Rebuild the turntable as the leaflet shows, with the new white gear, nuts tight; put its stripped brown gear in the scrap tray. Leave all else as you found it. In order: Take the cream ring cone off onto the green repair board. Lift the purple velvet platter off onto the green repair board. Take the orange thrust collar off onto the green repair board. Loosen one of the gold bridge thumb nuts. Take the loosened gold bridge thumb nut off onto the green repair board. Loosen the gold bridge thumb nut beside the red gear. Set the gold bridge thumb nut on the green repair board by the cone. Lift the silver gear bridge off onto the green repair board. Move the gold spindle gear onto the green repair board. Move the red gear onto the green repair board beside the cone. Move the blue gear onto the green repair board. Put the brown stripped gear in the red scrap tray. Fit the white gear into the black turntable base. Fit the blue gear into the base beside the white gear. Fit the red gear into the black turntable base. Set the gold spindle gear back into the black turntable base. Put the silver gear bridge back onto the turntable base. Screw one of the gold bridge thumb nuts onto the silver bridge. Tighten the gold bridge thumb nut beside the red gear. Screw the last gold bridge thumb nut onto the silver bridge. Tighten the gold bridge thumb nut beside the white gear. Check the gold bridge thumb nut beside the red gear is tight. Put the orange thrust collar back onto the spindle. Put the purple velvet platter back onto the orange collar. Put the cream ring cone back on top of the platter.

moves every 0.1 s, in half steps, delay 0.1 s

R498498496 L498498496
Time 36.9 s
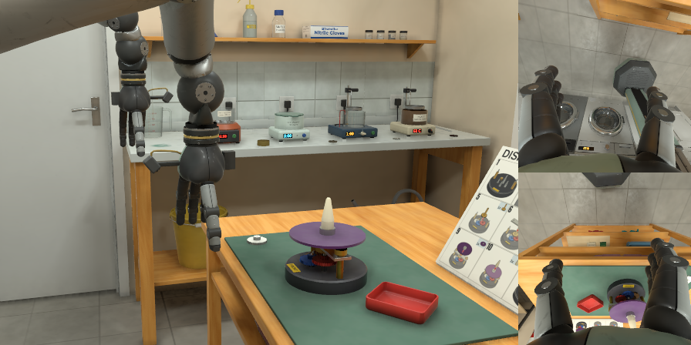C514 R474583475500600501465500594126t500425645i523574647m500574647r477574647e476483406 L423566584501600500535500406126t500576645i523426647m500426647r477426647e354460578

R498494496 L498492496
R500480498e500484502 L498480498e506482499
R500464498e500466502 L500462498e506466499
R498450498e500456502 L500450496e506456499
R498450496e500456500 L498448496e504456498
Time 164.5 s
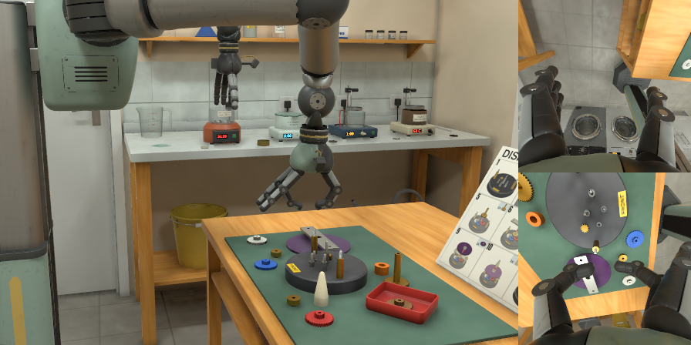C514 R524591534496600499402496483026t500477629i523603629m500521631r477602629e519488469 L476547668501600500528500404126t500576645i523426647m500426647r477426647e407441667

R436518579500492502500
R436522581502492500500
R438528579502492500500
R442534577502492500500
R449540566502494500500
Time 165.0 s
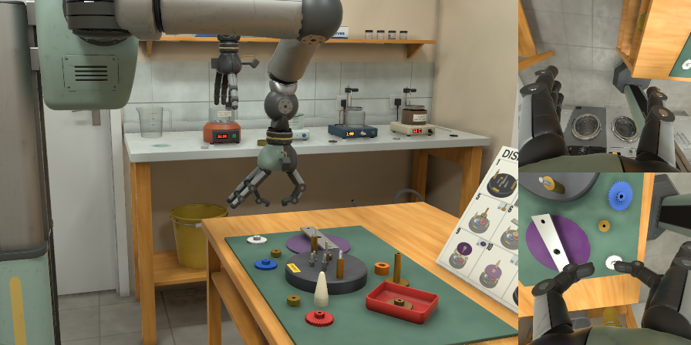C514 R507597557496600499403496477026t500477629i523603629m500521631r477602629e519494492 L477547668501600500528500404126t500576645i523426647m500426647r477426647e408441667

R459544551500496500500
R471546531500496500500
R484542516
R492532505
R498520500
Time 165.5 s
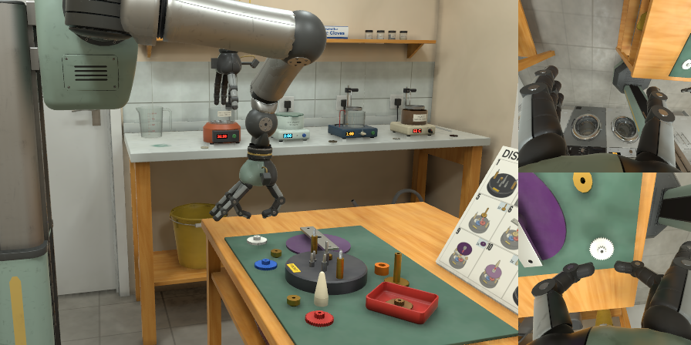C514 R497609570496600498404495473026t500477629i523603629m500521631r477602629e515504507 L476547668501600500528499404126t500576645i523426647m500426647r477426647e408441667

R498510498
hold
hold
hold
hold
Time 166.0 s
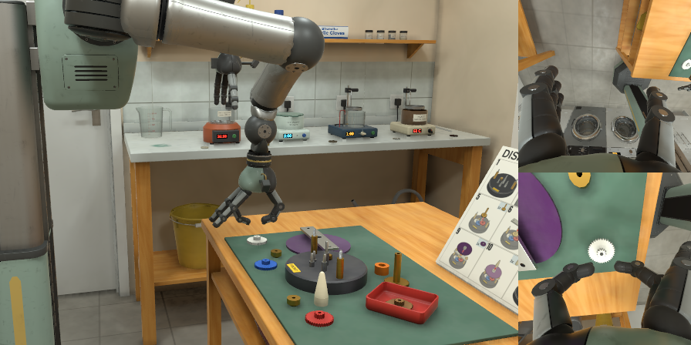C514 R497612570496600499404495473026t500477629i523603629m500521631r477602629e515506508 L476547668501600500528499404126t500576645i523426647m500426647r477426647e408441667

R502512498e498502502
R504526498e495510509
R500536498
R498538498
R498532496
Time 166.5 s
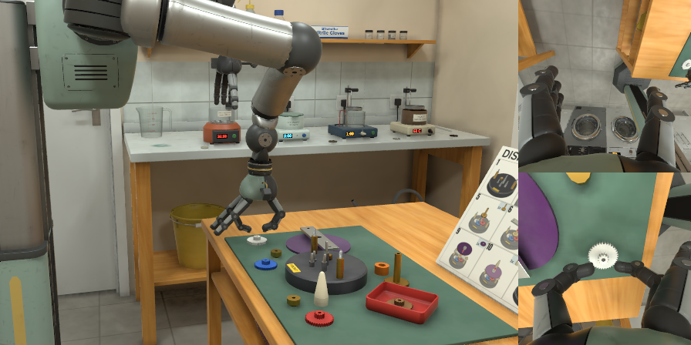C514 R498618570495600498404495473026t500477629i523603629m500521631r477602629e514508509 L477547668501600500528499404126t500576645i523426647m500426647r477426647e408441667

R500520496t500502500m500498500
R500510498t500505501m500495500
R498502498502502500500m500495500
Rt500504501m500495500
Rm500495500
